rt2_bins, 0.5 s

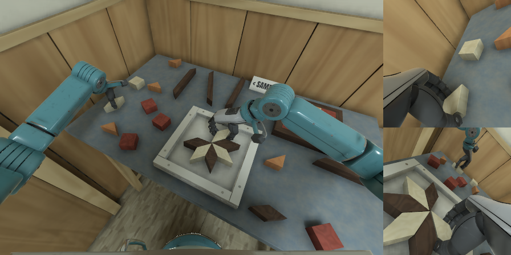R 467 -106 48, -1 0 -100, 54 84 -1, 35, tips 15 21 124, 21 73 125, 4 70 124. L 652 328 31, 0 0 -100, -90 -44 0, 39, tips 15 -19 125, 21 -73 125, 4 -74 125. Base. Camera 142 0 517, 61 0 -80, 0 -100 0

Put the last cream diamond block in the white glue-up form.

0 128 128 143 128 128 128 151 128 128 128 128 128 128 128 129 128 128 128 128 128 128 128 207 128 126 128 128 130 128 128 133 128 128 128 128
